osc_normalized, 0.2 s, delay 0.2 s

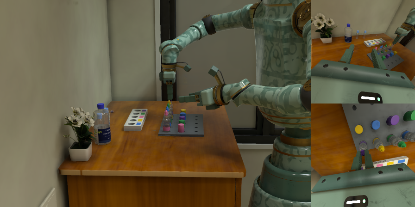R 451 -341 102, -1 0 -100, 19 98 0, 11. L 443 77 197, 70 -68 -21, -70 -71 -1, 52. Base. Camera 666 1384 520, -8 -96 -25, -100 9 -2

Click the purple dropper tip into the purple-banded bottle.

[0.002, 0.000, -0.004, 0.000, 0.000, 0.000, 0.87, 0.000, 0.000, 0.000, 0.000, 0.000, 0.000, 0.06, 0.000, 0.000, 0.000]
